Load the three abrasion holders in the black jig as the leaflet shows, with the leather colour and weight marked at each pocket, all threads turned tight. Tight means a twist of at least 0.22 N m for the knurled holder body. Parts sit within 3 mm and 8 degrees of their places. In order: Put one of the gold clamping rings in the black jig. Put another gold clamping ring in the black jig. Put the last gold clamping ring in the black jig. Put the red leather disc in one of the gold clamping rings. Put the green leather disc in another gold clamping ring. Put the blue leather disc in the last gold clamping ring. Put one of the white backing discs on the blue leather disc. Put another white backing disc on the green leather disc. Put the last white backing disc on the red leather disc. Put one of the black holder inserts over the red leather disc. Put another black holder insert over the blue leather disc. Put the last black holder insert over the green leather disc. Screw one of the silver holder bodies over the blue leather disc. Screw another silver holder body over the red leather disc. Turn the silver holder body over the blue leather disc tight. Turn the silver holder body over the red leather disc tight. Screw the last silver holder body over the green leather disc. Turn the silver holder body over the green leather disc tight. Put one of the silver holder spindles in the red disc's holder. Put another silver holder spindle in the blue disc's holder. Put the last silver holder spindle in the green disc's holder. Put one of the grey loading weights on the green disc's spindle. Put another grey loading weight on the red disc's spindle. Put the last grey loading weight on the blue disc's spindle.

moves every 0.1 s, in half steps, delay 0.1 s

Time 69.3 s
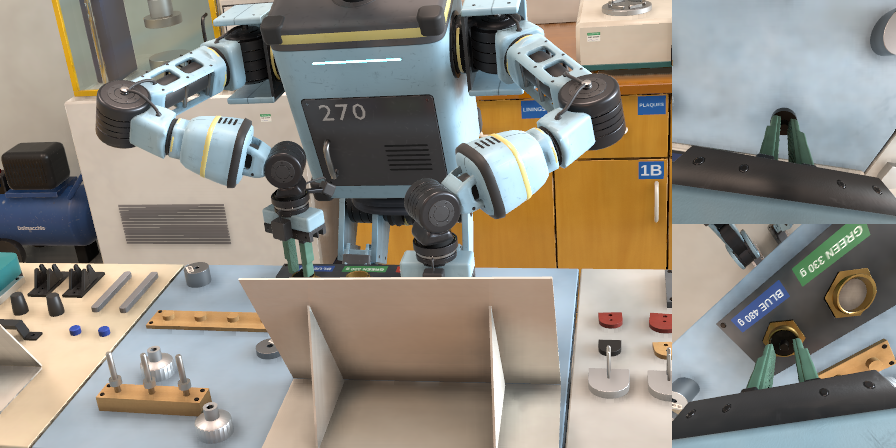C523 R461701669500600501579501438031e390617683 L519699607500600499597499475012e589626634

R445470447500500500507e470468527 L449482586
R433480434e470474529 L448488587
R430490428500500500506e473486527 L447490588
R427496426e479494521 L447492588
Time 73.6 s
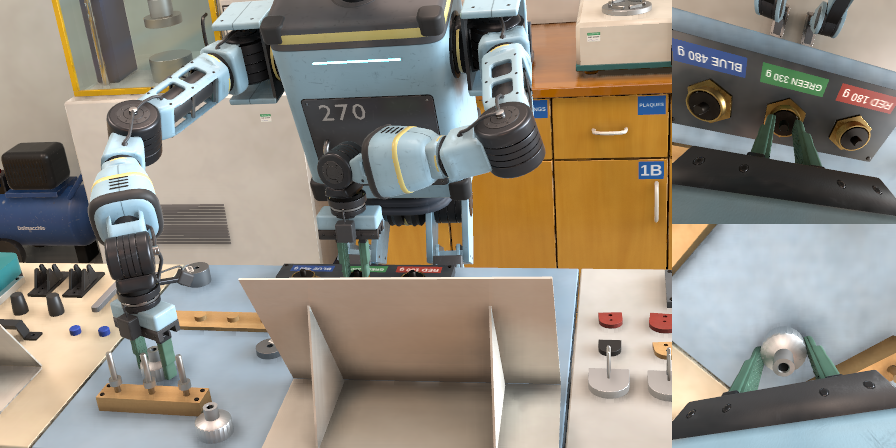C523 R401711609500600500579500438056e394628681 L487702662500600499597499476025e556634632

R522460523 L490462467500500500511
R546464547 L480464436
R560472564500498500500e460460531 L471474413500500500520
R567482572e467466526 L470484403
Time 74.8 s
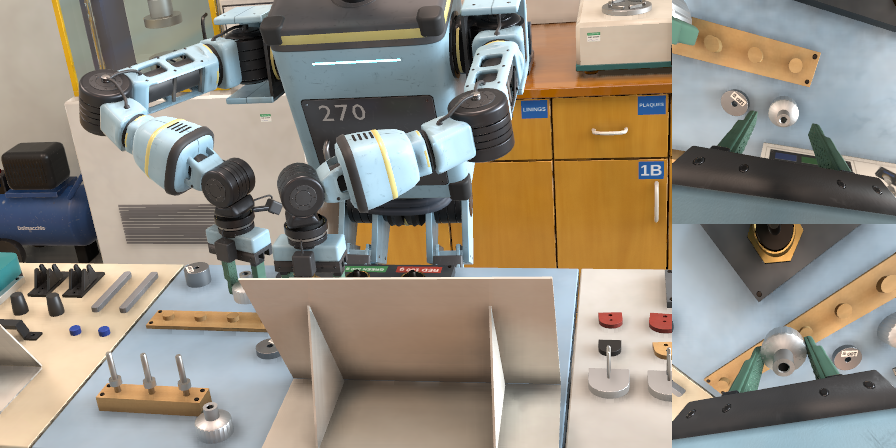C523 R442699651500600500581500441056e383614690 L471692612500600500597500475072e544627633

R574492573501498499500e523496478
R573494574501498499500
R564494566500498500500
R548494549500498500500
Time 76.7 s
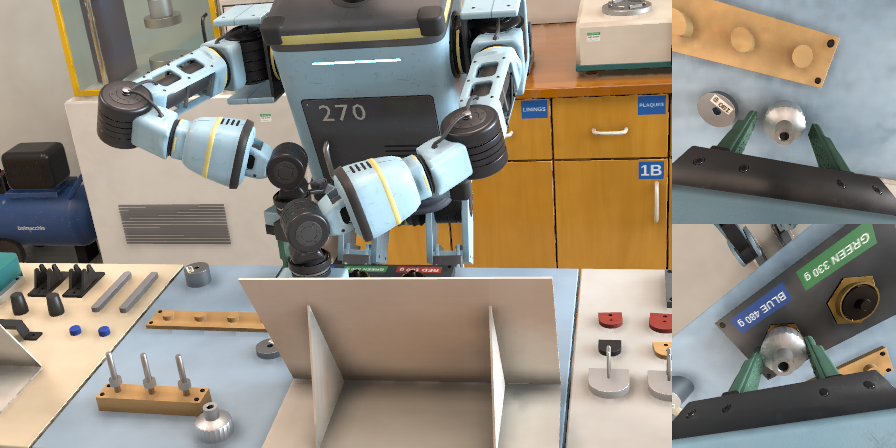C523 R462705670499600500582501443056e392620682 L471709611500600500597500475072e542635635

R500502500 L500506500
hold
hold
L500500500500500500472
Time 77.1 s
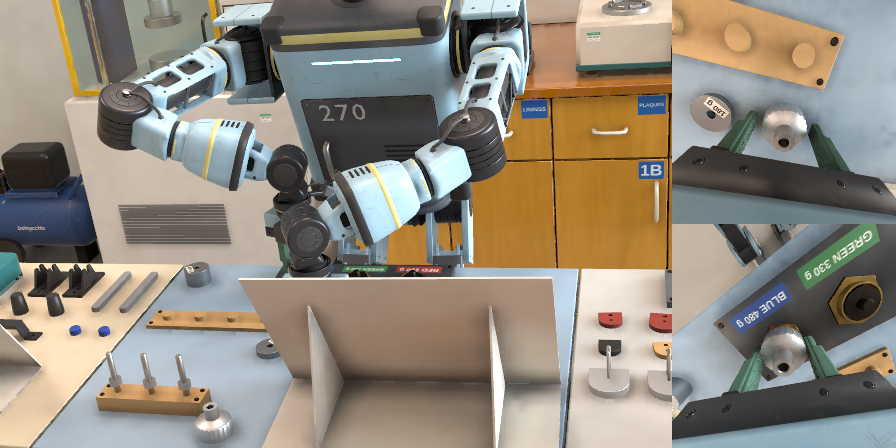C523 R462705670500600500582501443056e392620682 L471709611501600499597499475072e542636635

hold
hold
hold
hold
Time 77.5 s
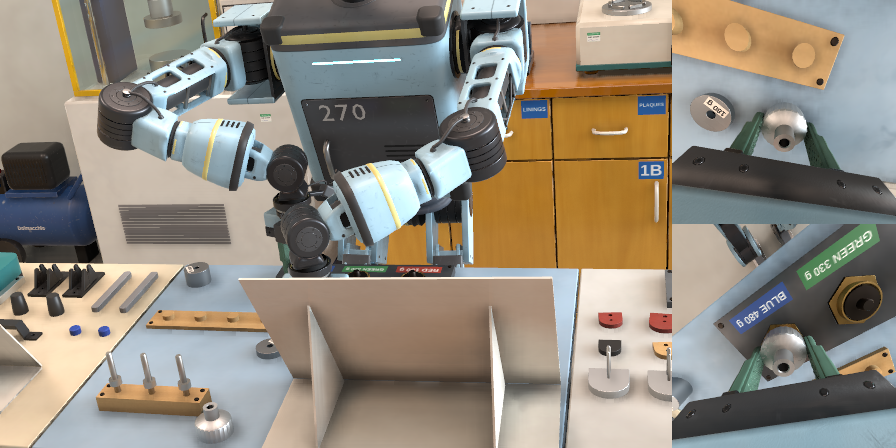C523 R462705670500600500582500443055e392620682 L471710611501600499597499475055e542636635

hold
L506480506501492501500
L511462514501480501500
L524458524500460500500
L534468537501442499500
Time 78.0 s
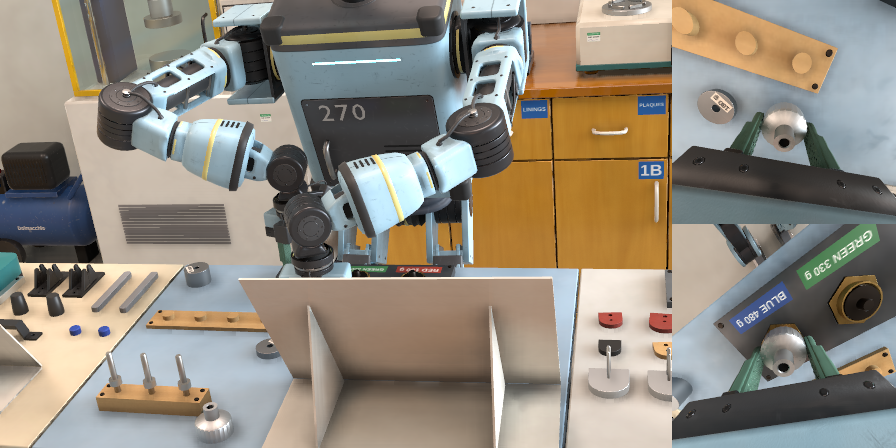C523 R462705670500600500582500443056e392620682 L474703615500600499600500491055e547633633

L539476540501434499500
L539480540501432499500e547486491
L538484541503432500500
L538486541503432500500
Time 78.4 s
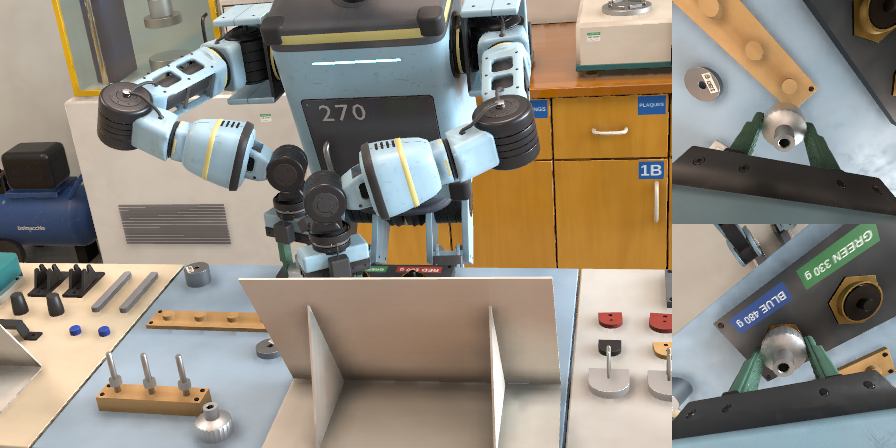C523 R462705670500600500582500443055e392620682 L482699623501600500591500541055e558630631

L538488541501432499500
L538490541500432500500
L539490543500432500500
L539490543501432499500
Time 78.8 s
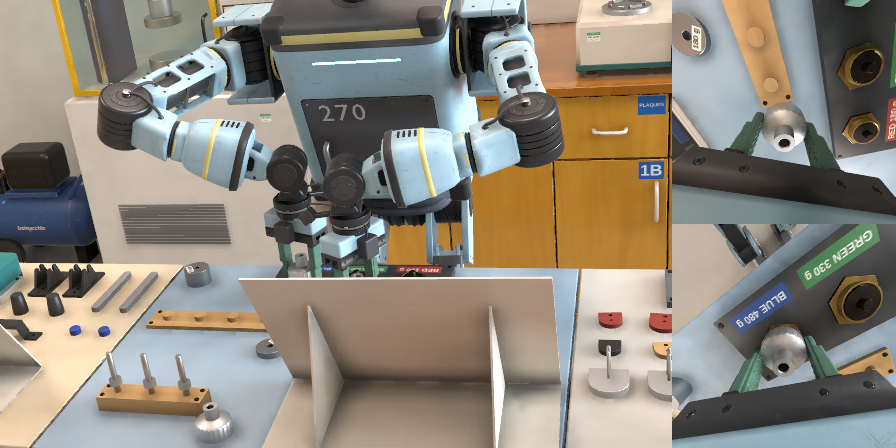C523 R462705670500600500582500443055e392620682 L491697632500600500559500581055e567631631

L538490541501432499500
L539490540501432499500
L539490540500434500500
L538490541500432500500
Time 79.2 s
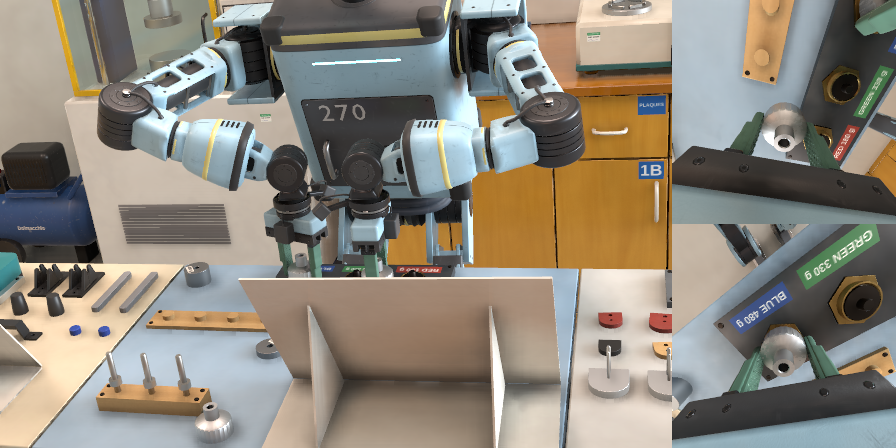C523 R462705670500600500582500443055e392620682 L499694641500600500512500599055e576632632

L538492541501432499500
L538494541501432499500e530504507
L538498541501432499500
L536502540501436499500
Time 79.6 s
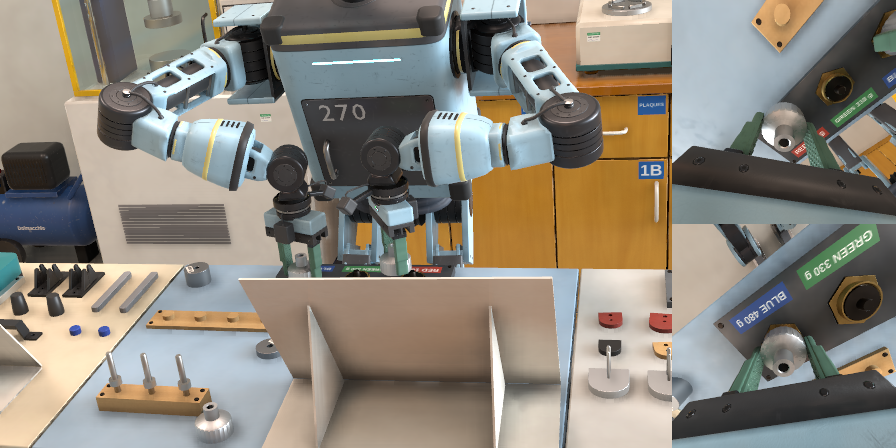C523 R462705670500600500582500443055e392620682 L508693650500600500461500592055e583634634

L529512530500450497500
L520516520499466499500
L510512513500482500500
hold
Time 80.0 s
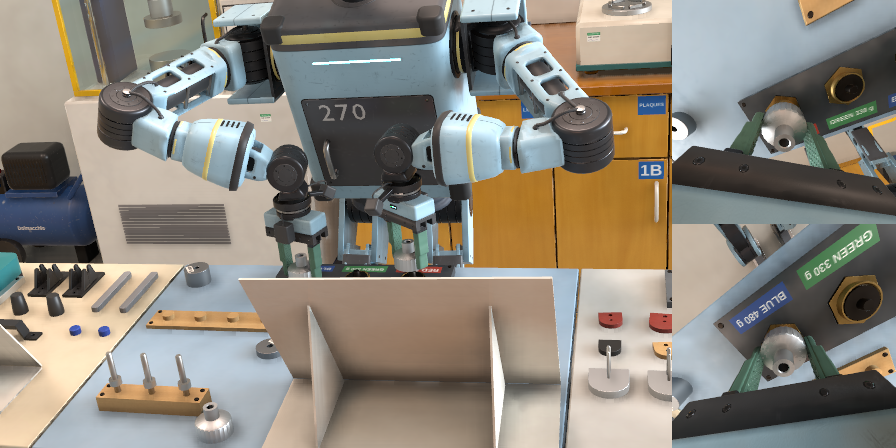C523 R462705670500600500582500443055e392620682 L513696655501600499437501578055e587638635

L500500500
hold
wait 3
L500512500500498500500
L501526501
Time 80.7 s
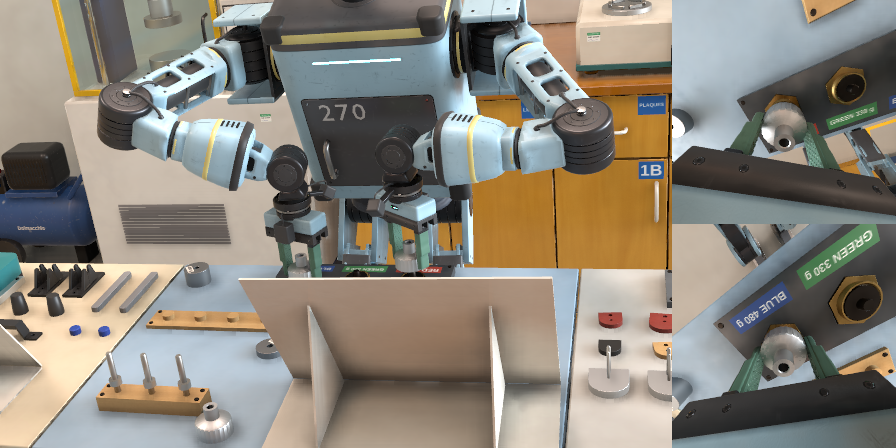C523 R462705670500600500582500443055e392620682 L513696655501600500437501578055e587638636

L501528501
L500522500
L500518500
L500514500
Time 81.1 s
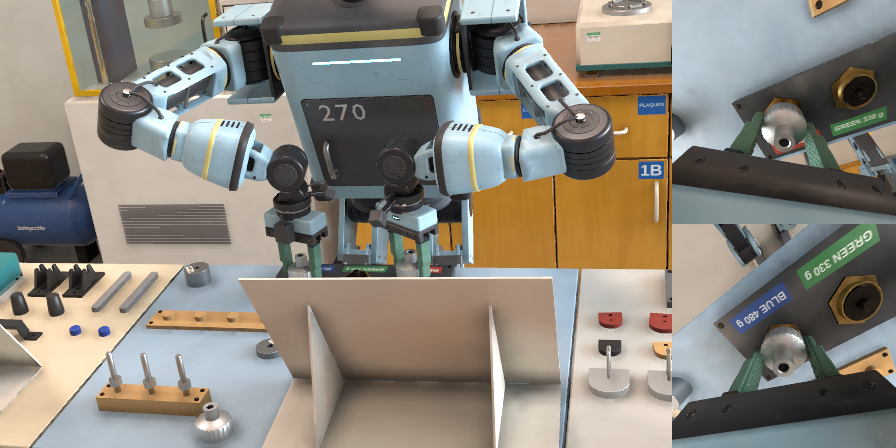C523 R462705670500600500582501443055e392620682 L513702655501600500436501577055e587641637

L500508500
hold
hold
R500502500500536500500 L500502500500534500500
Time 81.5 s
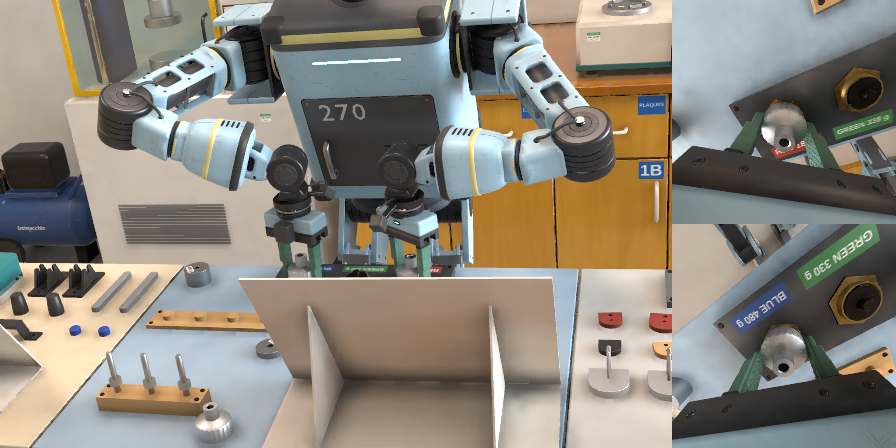C523 R462705670500600500582500443055e392620682 L513703655501600500436501577055e587642637

R499502501501572499500e493514507 L500502500499570501500e494478491
R499502501501594499500 L500502500499594501500
R500502500500606500500 L500502500500606500500
R500502500500610500500 L500502500500610500500
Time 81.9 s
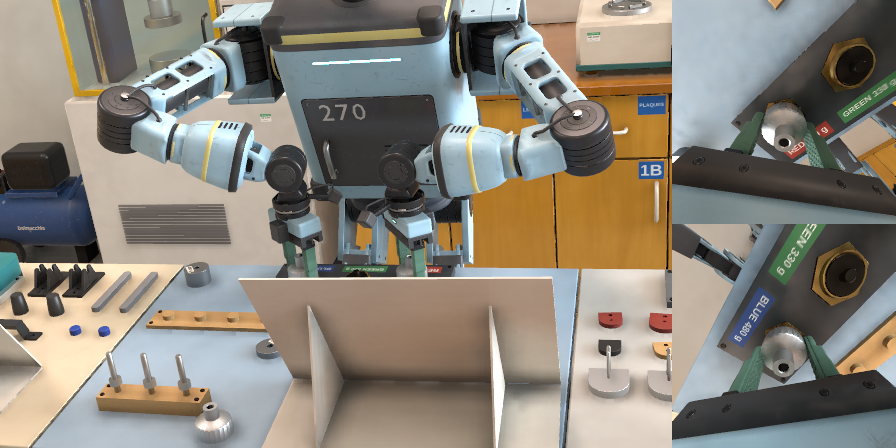C523 R462705670500600501539501408055e390624684 L513703655501600499486501599055e586637635

R500502500500610500500e493522510 L499502501500610500500e490472490
R500502500500612500500 L499502501500610500500
R500502500500612500500 L499502501500610500500
R500502500500610500500e496526510 L500502503500610500500
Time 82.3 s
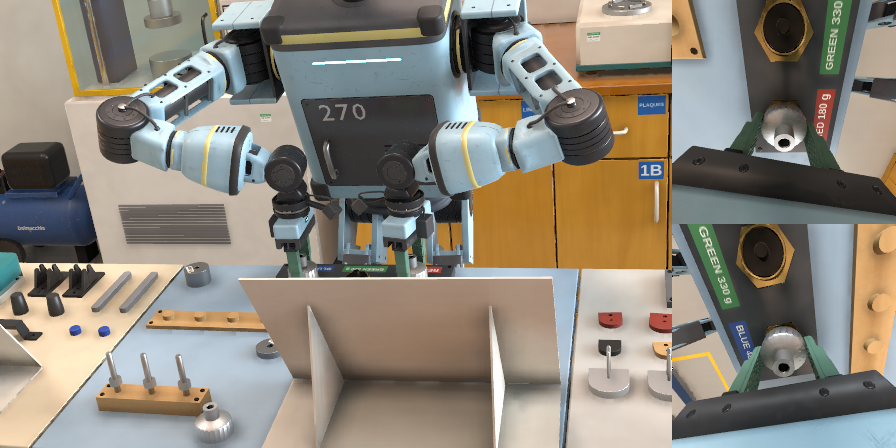C523 R462705670500600501457501410055e389630686 L513703655501600499564500577055e584631633

R499502499500610500500 L500502503500612500500
R499502499499612501500 L500502503500612500500e487472493
R499502499499612501500 L500502503500612500500
R499502499500610500500e498526510 L500502503500610500500
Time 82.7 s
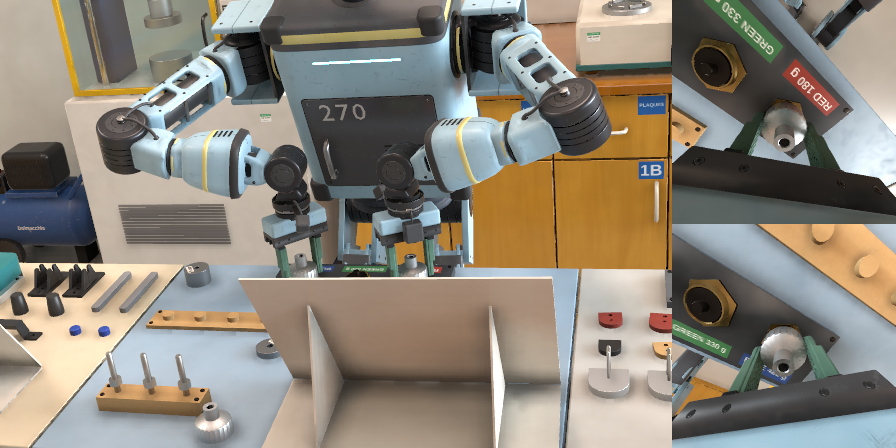C523 R462705671501600501404501471055e388636689 L513704655501600498600499503055e582625632

R499500499501610501500 L501502501501610499500
R499502499500612503500 L501502501501610499500e487472496
R499502499499612501500 L501502501500610500500
R497502497500610500500 L501502501501612499500
